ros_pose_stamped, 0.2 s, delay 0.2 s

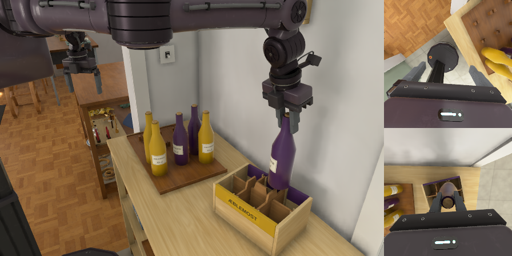R 454 -643 331, 25 -7 -97, -27 -96 0, 28. L 305 107 304, 0 0 -100, 49 -87 0, 110. Base. Camera -168 -887 660, 65 60 -47, 67 -74 -3
right_pose: {position: {x: 0.4543, y: -0.6432, z: 0.3311}, orientation: {x: 0.982, y: -0.136, z: 0.127, w: 0.016}}
right_gripper: {position: 0.0283}
left_pose: {position: {x: 0.3047, y: 0.1073, z: 0.3037}, orientation: {x: -0.967, y: -0.256, z: 0.002, w: 0.001}}
left_gripper: {position: 0.1100}
base: {forward: 0.0000, left: 0.0000, turn_left: 0.000}

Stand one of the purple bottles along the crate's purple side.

right_pose: {position: {x: 0.4587, y: -0.6842, z: 0.3350}, orientation: {x: 0.977, y: -0.167, z: 0.130, w: 0.022}}
right_gripper: {position: 0.0000}
left_pose: {position: {x: 0.3047, y: 0.1075, z: 0.3036}, orientation: {x: -0.967, y: -0.256, z: 0.002, w: 0.001}}
base: {forward: -0.0001, left: 0.0000, turn_left: 0.000}
